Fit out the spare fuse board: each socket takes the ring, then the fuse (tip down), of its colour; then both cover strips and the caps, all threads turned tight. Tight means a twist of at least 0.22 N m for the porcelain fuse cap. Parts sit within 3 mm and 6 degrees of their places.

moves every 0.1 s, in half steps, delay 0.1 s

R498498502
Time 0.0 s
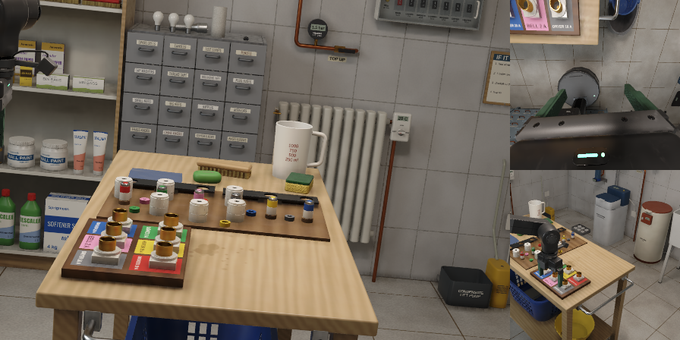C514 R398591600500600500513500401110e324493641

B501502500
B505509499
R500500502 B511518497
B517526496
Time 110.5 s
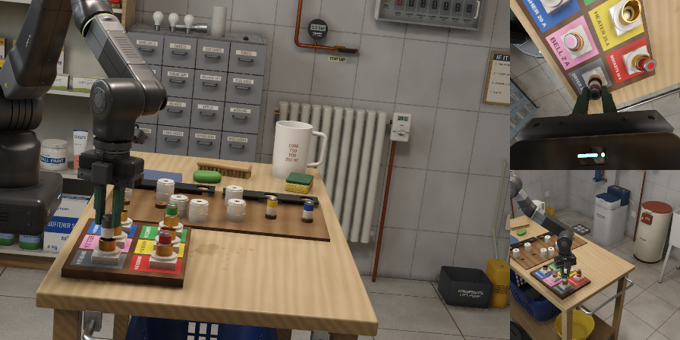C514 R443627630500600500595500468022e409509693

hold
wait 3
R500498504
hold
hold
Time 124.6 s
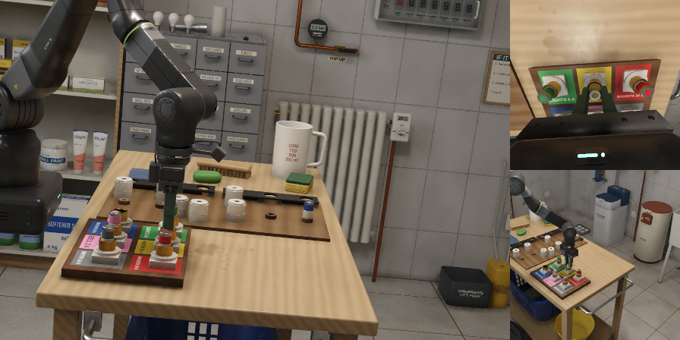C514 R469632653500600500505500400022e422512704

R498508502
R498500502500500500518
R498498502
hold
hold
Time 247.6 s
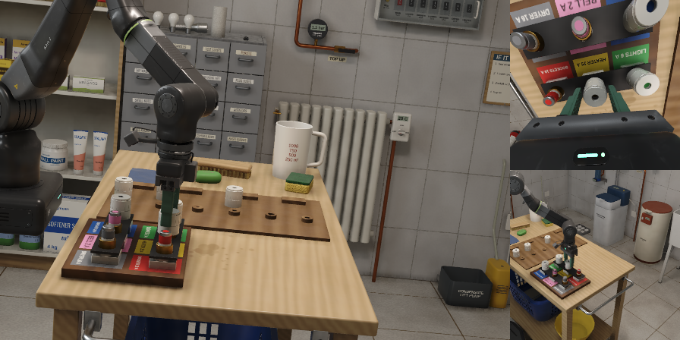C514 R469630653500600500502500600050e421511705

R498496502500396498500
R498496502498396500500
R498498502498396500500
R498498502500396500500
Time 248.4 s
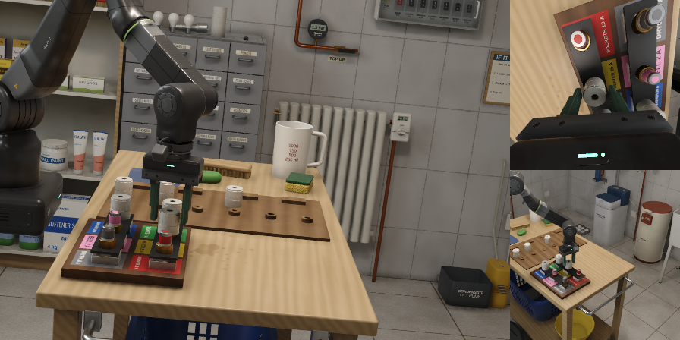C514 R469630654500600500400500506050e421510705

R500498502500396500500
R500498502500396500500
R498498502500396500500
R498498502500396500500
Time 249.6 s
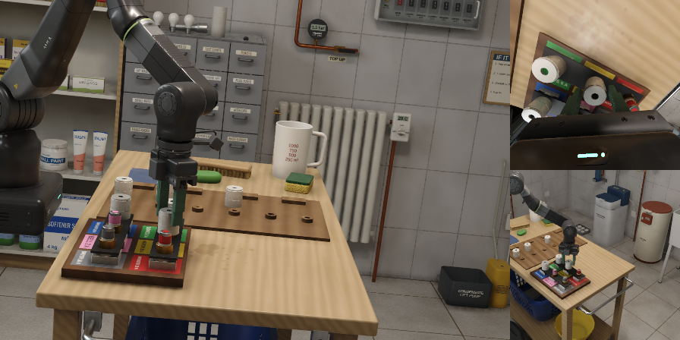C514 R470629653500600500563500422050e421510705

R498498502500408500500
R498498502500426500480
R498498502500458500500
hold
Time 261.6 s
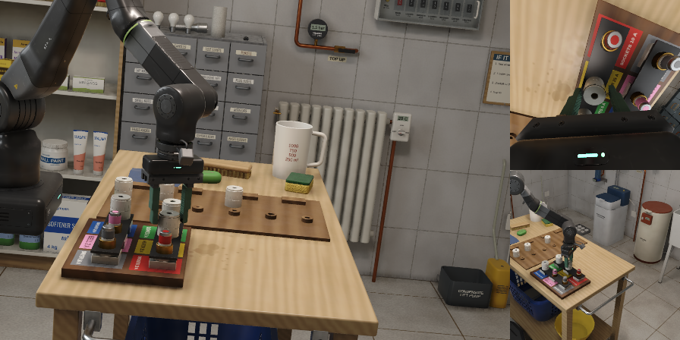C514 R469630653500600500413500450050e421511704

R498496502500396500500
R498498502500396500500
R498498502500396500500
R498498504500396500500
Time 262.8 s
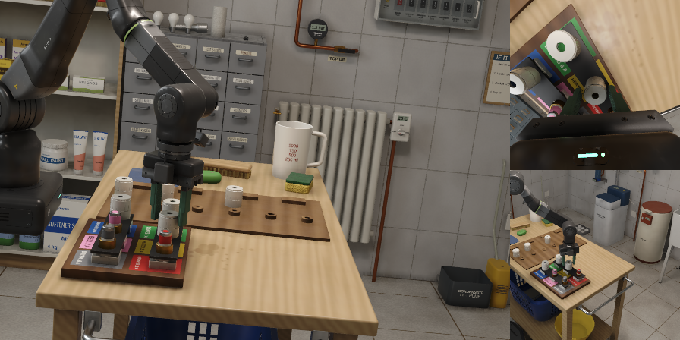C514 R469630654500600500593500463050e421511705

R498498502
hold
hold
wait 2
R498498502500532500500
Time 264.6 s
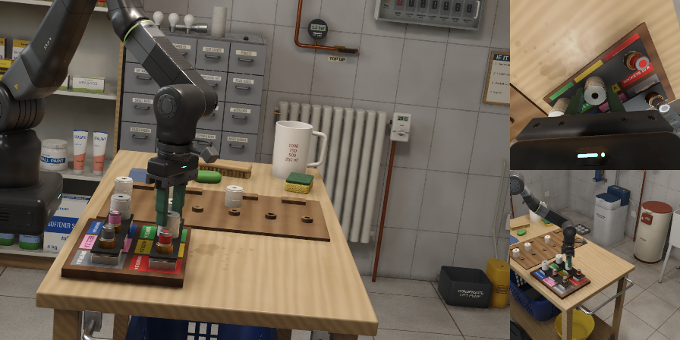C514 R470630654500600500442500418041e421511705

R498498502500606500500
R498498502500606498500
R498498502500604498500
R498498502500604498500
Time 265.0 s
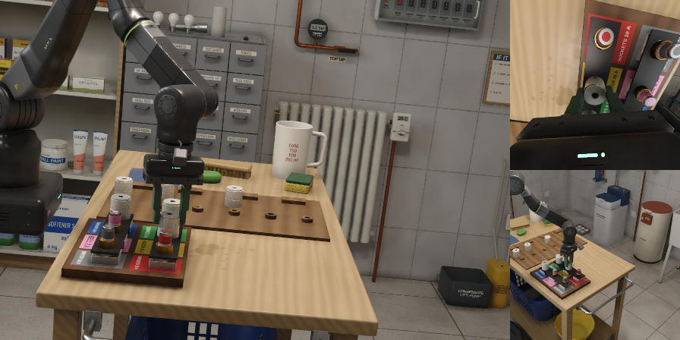C514 R470630654500600500402500482041e421511704

R498498502500604500500
R498498502500604500500
R498498502500602500500
R496498502500594500500
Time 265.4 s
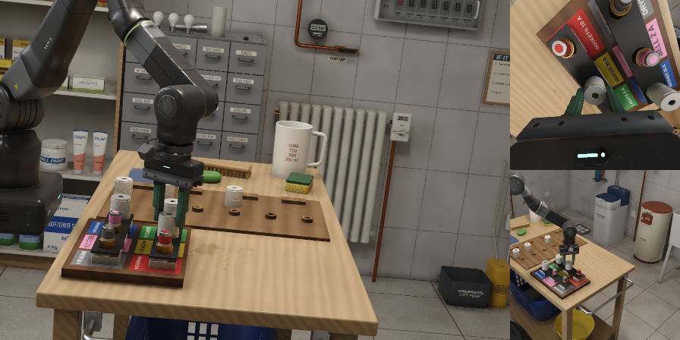C514 R470631654500600500417500555041e422511704

R496498502500580500500
R498498502500558500500
R498498502500540500500
R498498502500528500500
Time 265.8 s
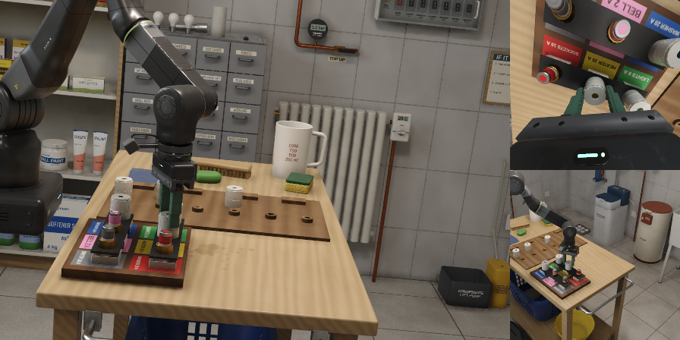C514 R469631653500600500459500591041e421511704

R498498502500518500500
R498498502500514500500
R498498502500512500500
hold
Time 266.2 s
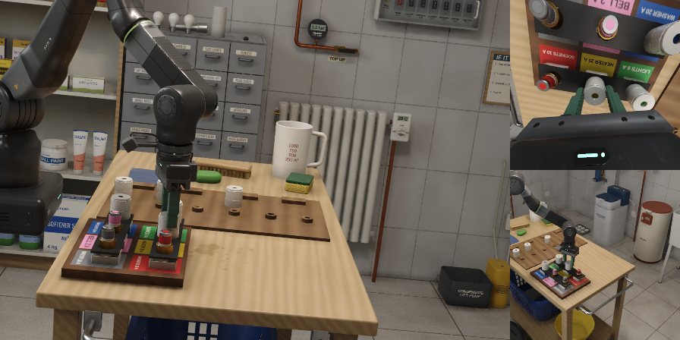C514 R470631653500600500472500596041e421511704

R498498502500506500500
hold
hold
R498498502500502500517
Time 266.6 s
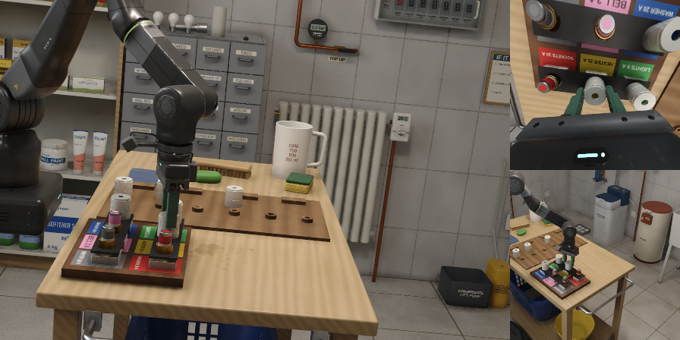C514 R469631653500600500475500597041e421511704

hold
hold
hold
hold
hold
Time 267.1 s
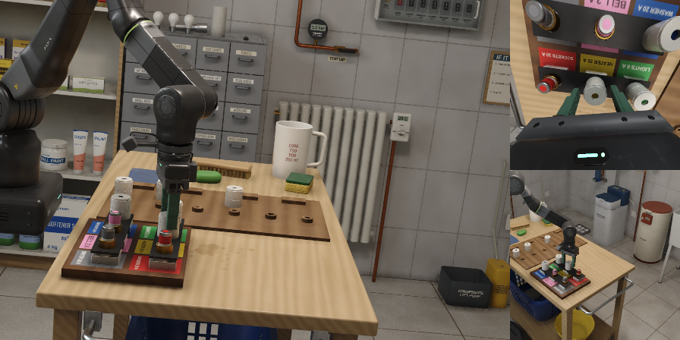C514 R469631653500600500475500597058e421511704

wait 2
R500484502
R497468506500498500500
R489452525500488500500
R481448546500474500500
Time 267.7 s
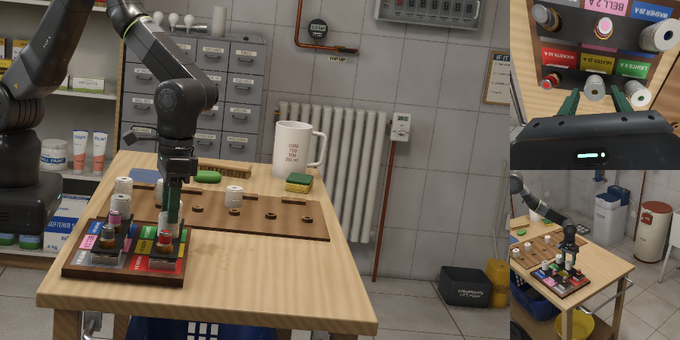C514 R469626654500600500474500597058e420510705

R475458562498460500500
R472476569500448500500
R472488571500438500500
R472492573500432500500
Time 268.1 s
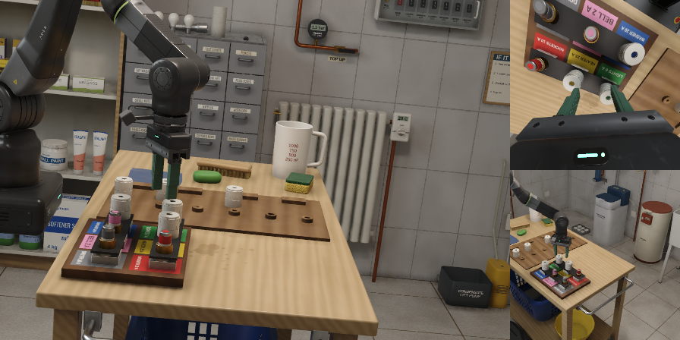C514 R464619667500600500444500583058e412502714

R467494581500430500500
R464496589500430500500
R462496594502430500500
R461498598502432500500
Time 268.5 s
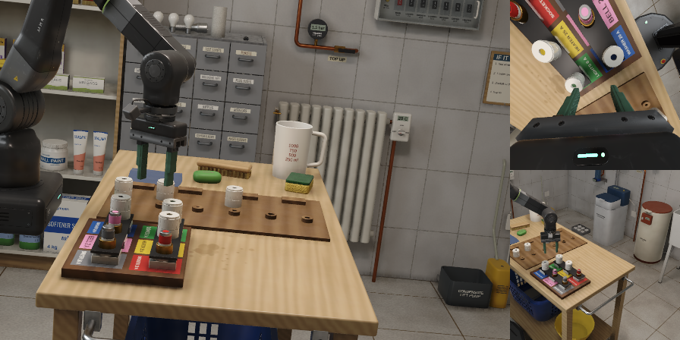C514 R458618685500600499410501544058e404497724

R461498600500432500500
R461500602500432500500
R461500600502432500500
R461500598502432500500
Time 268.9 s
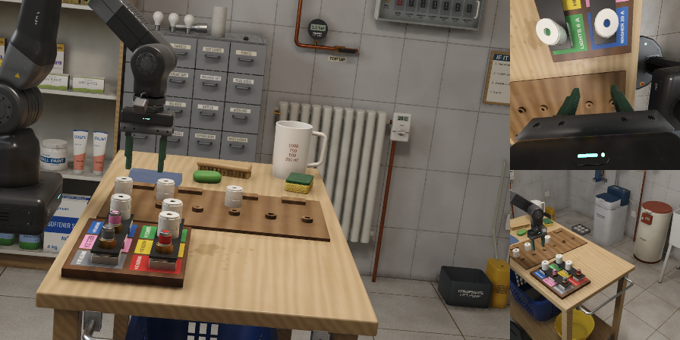C514 R449618706500600499400500495058e394493734

R464502595500432500500
R466506589500432500500
R469508581502430502500
R472512573502430500500
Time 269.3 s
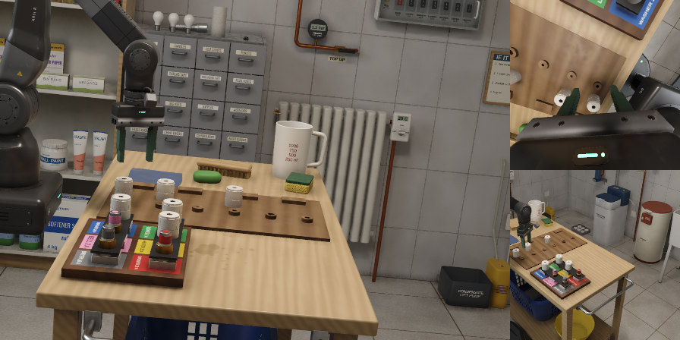C514 R442619726501600499415500447058e384491740

R474520570502434500500
R475526568502440500500
R480536558500448500500
R485544545500456500500
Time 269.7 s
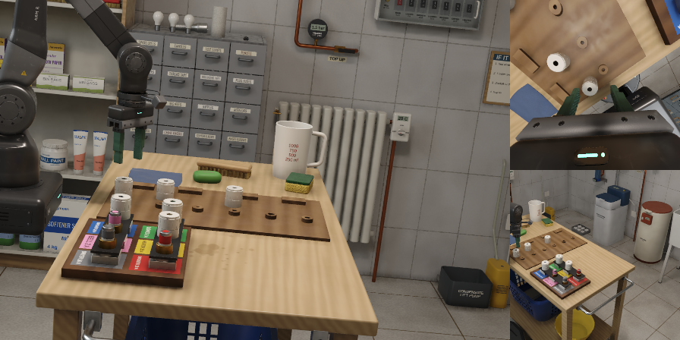C514 R436624740501600500449500414058e381490743

R491540525502470502500
R495528510502482500500
R498512502
R498502500500498500500
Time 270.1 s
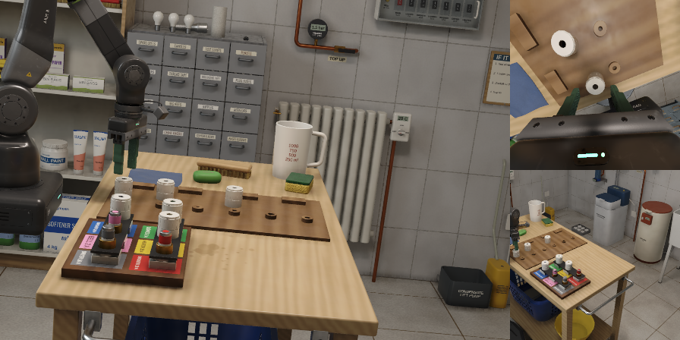C514 R435631745500600500468500405058e389492747

R500500500
hold
hold
hold
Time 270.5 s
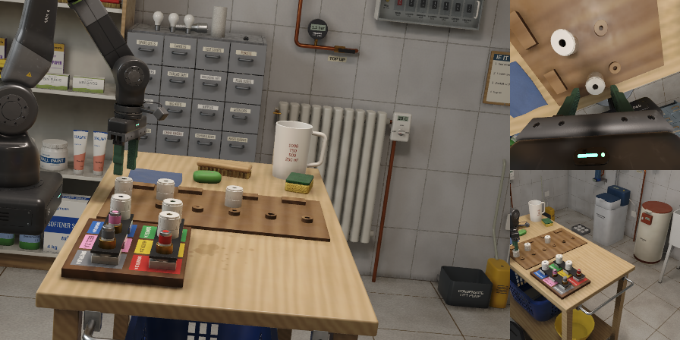C514 R435632745500600500468500405058e390492747

hold
hold
R502500498
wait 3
R500512498
R500526498
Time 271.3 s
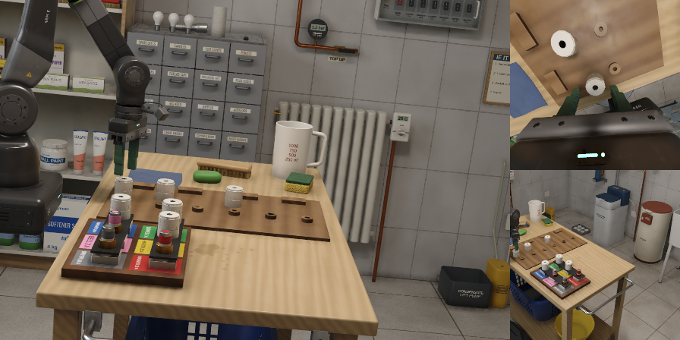C514 R435632745500600500468500405058e390492747

R500534498
R500534500
R498526500
R498518500
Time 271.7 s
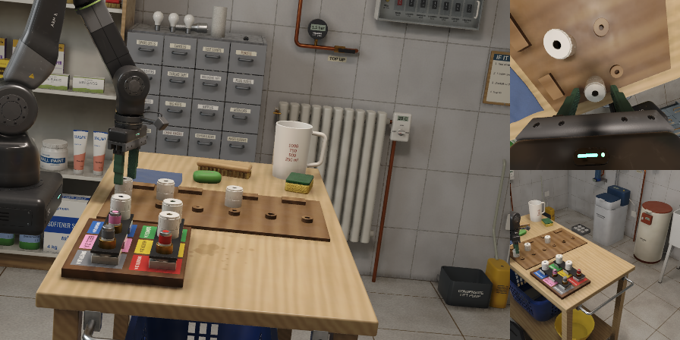C514 R435638745500600500468500405058e399495750

hold
hold
hold
R500500500500498500472
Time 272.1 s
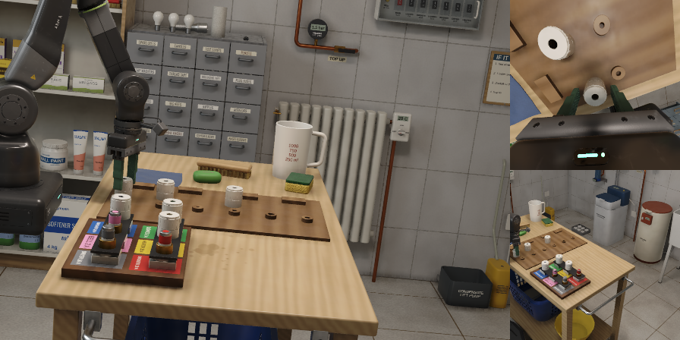C514 R435640745500600500468500405058e402496751

hold
R498500500500500500500
hold
hold
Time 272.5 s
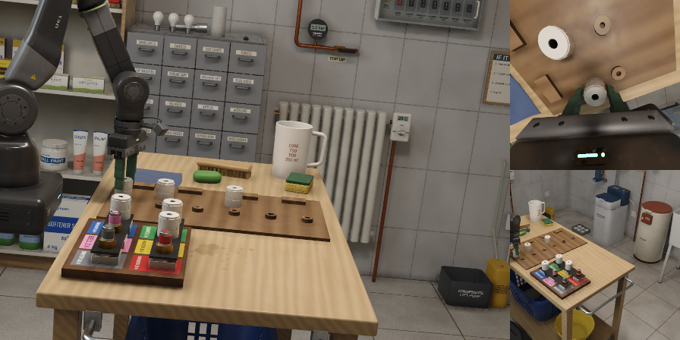C514 R435641745500600500468500405040e402496751

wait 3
R500486498500494500500
R500468496500484500500
R499442488500464500500
R501424474500446500500
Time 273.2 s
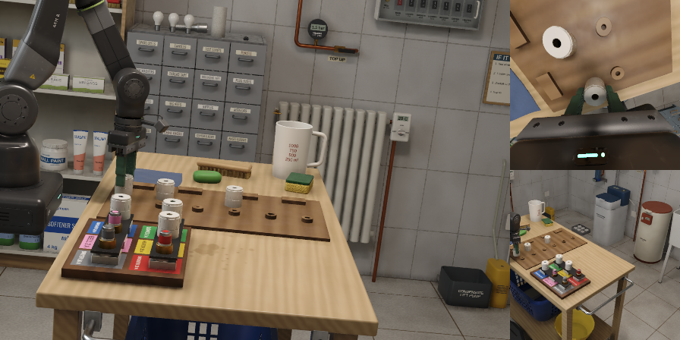C514 R435637744500600500474500404040e398494750

R503422454500436500500
R505430436500432500500
R506448428500430500500
R506464424498428500500
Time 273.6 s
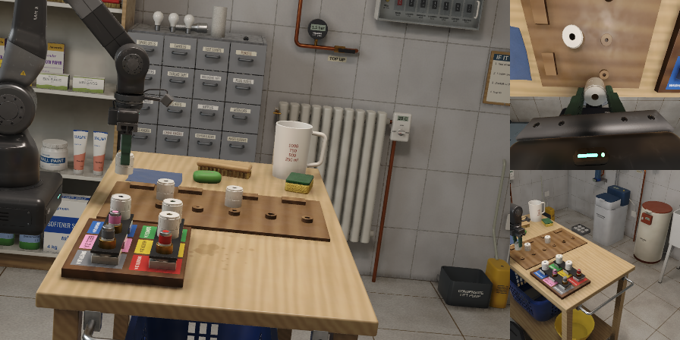C514 R436622736500600501518501402040e379490742

R509476414498428500500
R510482407498428500500
R509490398498430500500
R510496392498432500500
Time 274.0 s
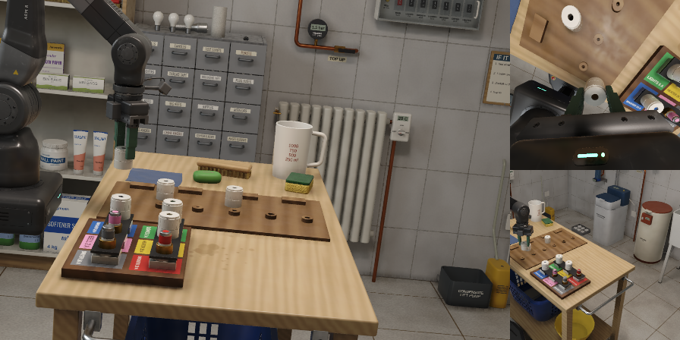C514 R437616718500600501565501424040e377490739

R510500388498434500500
R510502388498434500500
R510502390498434500500
R510502392496434500500
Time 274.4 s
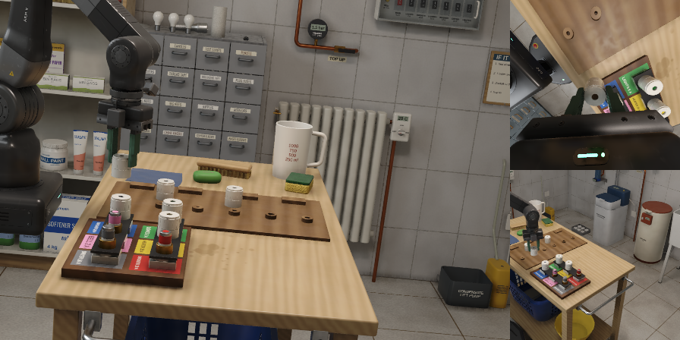C514 R439615695500600501593500464040e386491733

R509504396496432500500
R508504402498428500500
R507506412498428500500
R506506422498432500500
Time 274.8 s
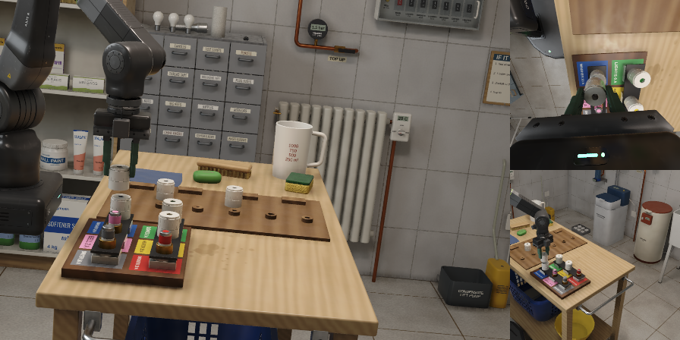C514 R441615673500600501599500514040e394494722

R506510424498448500500
R506516424500466500500
R504532448500482500500
R501544476498490500500
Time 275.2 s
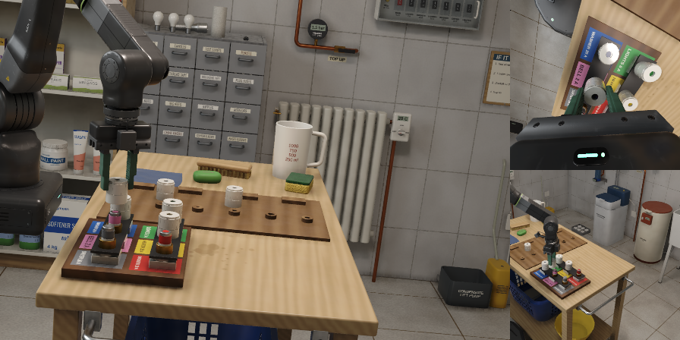C514 R443618656500600501587499550040e401498712

R500540496
R500526502
R500512502500500500500
hold
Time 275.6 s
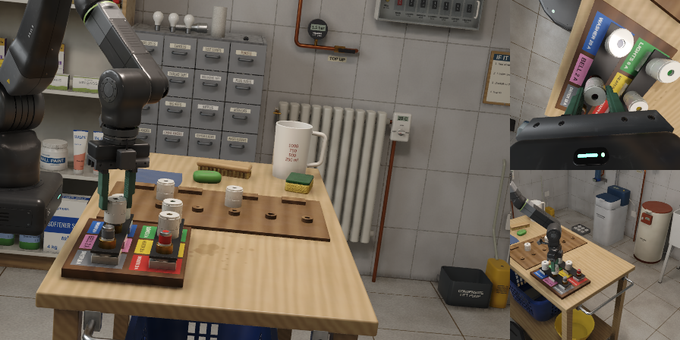C514 R443626653500600500584500554040e405502707

hold
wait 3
R498498504
hold
R498498504
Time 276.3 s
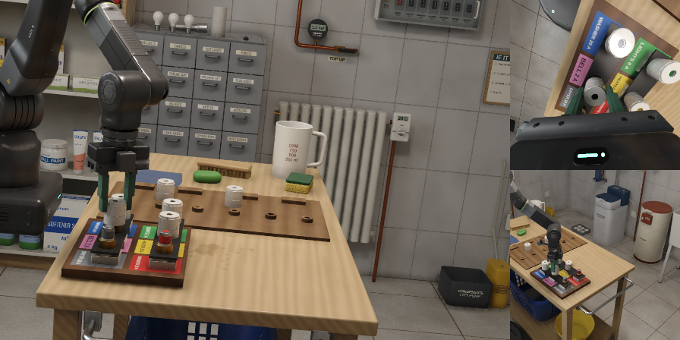C514 R443626653500600500584500554040e406502706

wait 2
R499502506
R497506508
R497508506
R498506502
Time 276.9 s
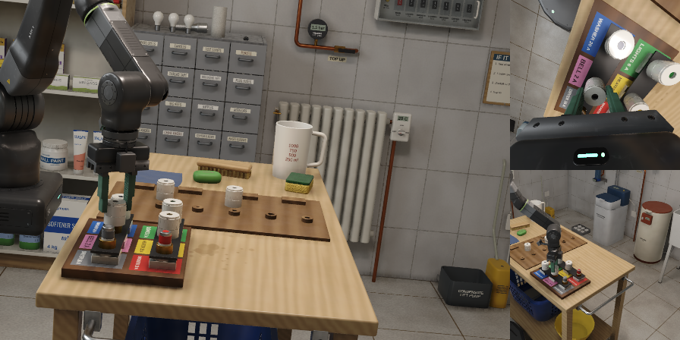C514 R443627653500600500584500554040e406502707

R498508502
R500506502
hold
hold
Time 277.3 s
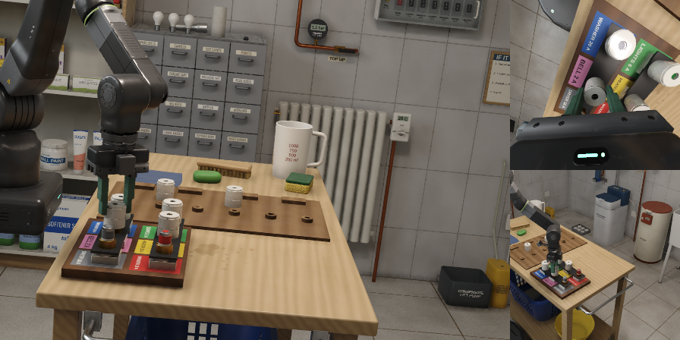C514 R443628653500600500584500554040e406502706

R498506504500530500500
R498506504500564500500
R498506504500588500500
R498506504500602500500
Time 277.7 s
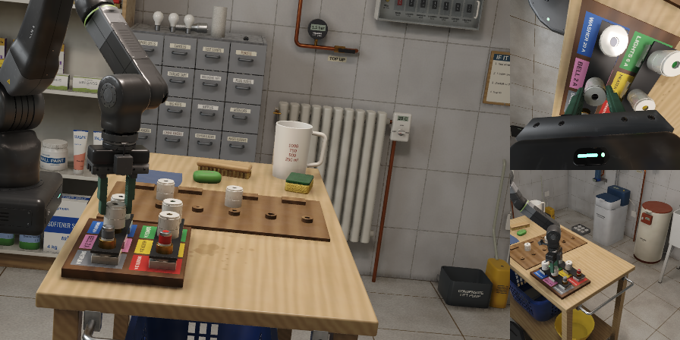C514 R443628653500600500594500534040e406502706

R498506504500608500500
R496506504500608500500
R496506504500608500500
R496506504500610500500
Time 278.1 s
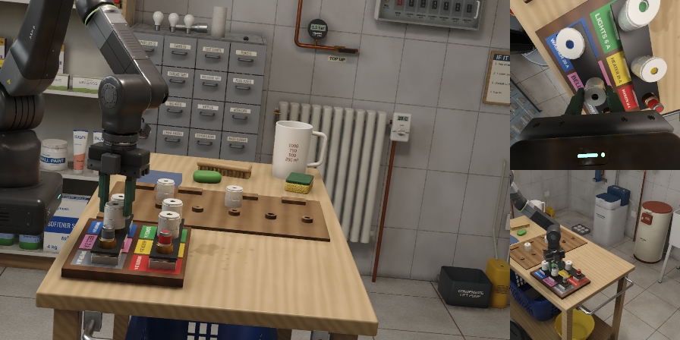C514 R443628653500600500592500461040e407503706

R494506503500610500500
R494506503500610500500
R494506503500608500500
R493506505500608500500
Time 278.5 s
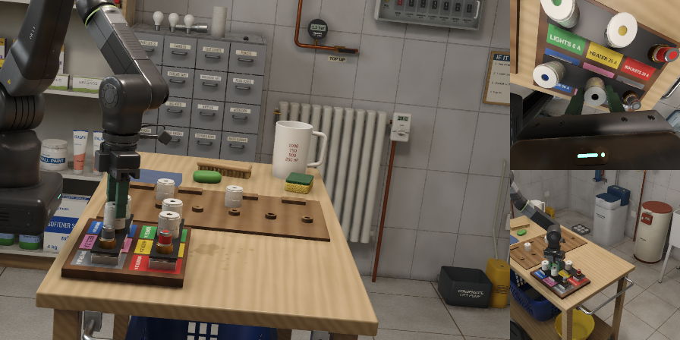C514 R444628653500600500536500407040e407503706

R493506505500610500500
R493506505502610500500
R493506507502610500500
R493506507502608500500
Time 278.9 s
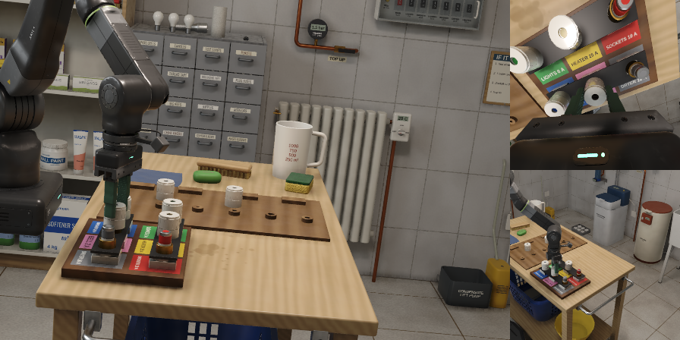C514 R444628653500600500459500409040e407503706

R493506507502608500500
R493506507502610500500
R495506510502610500500
R495506510502610500500
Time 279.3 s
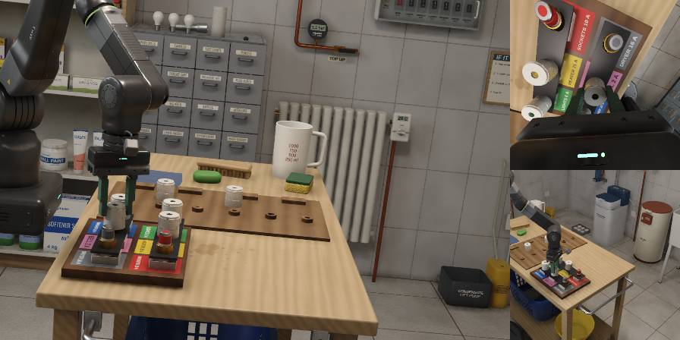C514 R443628653500600500406500465040e407503706

R495506510502608498500
R495506510500608498500
R497504510500610498500
R497504508502610498500
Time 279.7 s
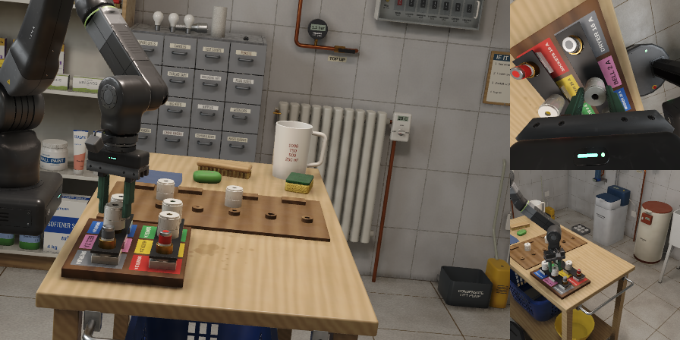C514 R443629653500600499409500542040e407503706

R497504508502608498500
R499504508502608500500
R499504508500610500500
R499504508500608498500
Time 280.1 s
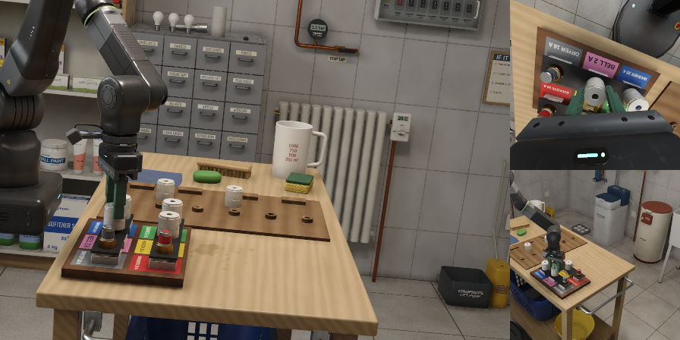C514 R443629653500600500466500594040e407503706

R499504506500596498500
R499504506500578500500
R499504506502546500500
R499504506500518500500
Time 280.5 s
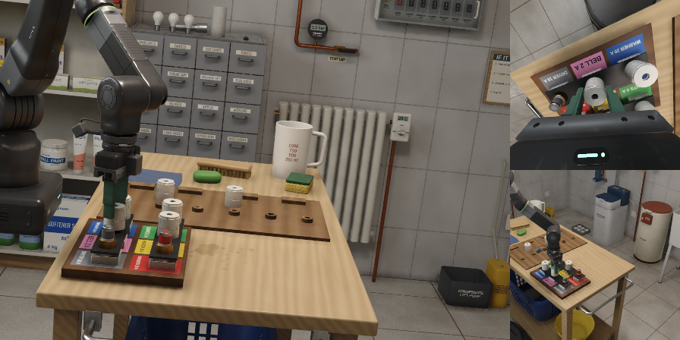C514 R443629653500600500533500594040e407503706

hold
hold
R500498502
hold
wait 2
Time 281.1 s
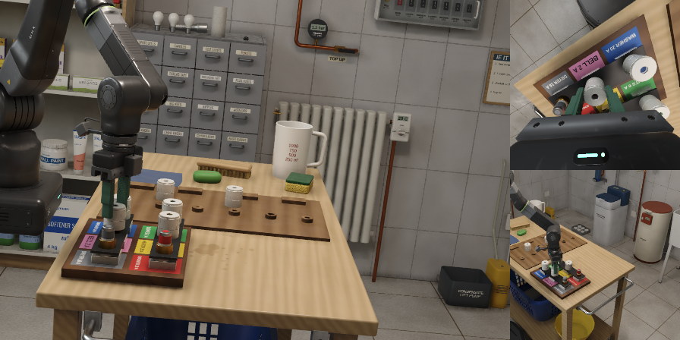C514 R443629653500600500540500591040e407503706

R500502504500502500510
R500504504500500500500
R500504504500474500500
R500502504500442500500
R498498502500416500500
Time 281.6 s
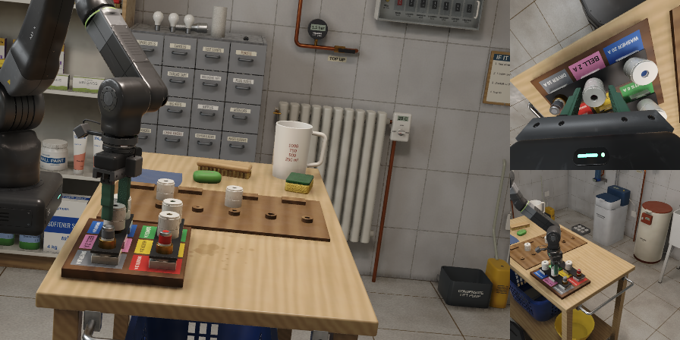C514 R443630653500600500528500596050e407503706

R498498500500402500500
R500498500500398500500
R500498502500396500500
R500498502500394500500
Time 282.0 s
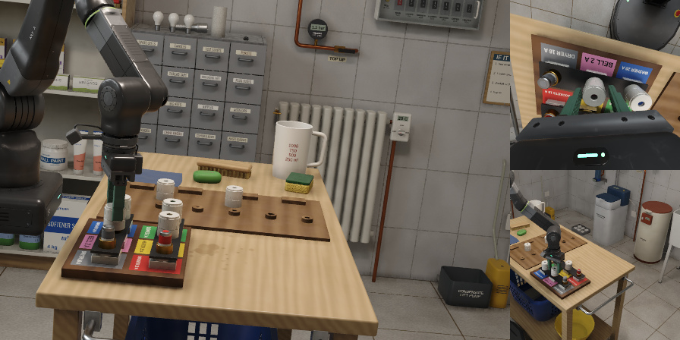C514 R443630653500600500459500591050e407503706

R498498502500394500500
R498498502500396500500
R498498502500396500500
R500498502500396500500
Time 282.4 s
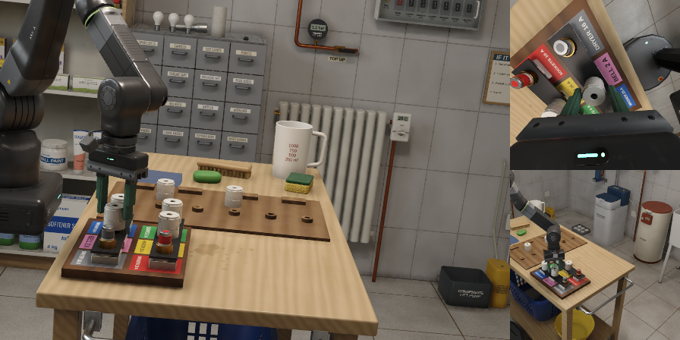C514 R443629653500600500407500536050e407503706

R500498502500394500500
R500498502500394500500
R498498502500396500500
R498498502500396500500
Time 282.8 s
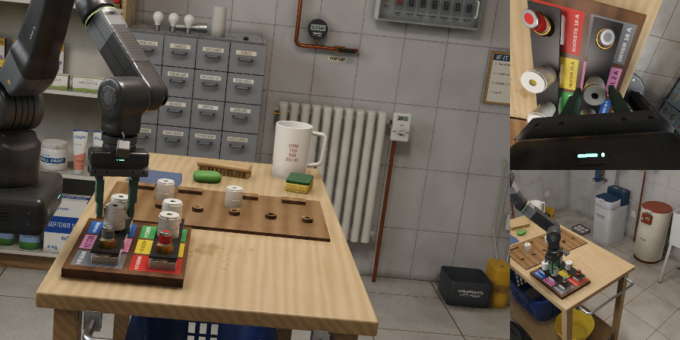C514 R443629653500600500408500460050e407503706

R498498502500394500500
R500498502500394500500
R500498502500396500500
R500498502500396500500
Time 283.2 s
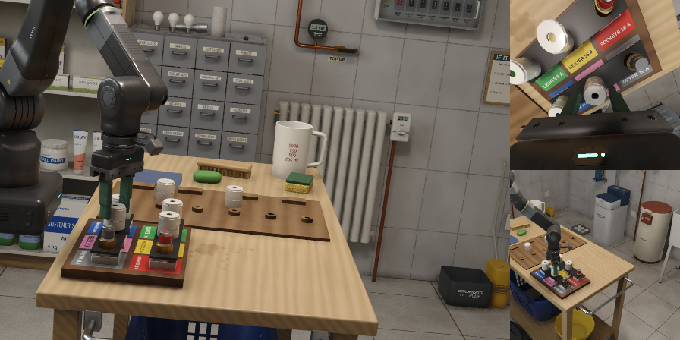C514 R443629653500600500462500407050e407503705

R498498502500396500500
R498498502500394500500
R498498502498394500500
R500498502498396498500
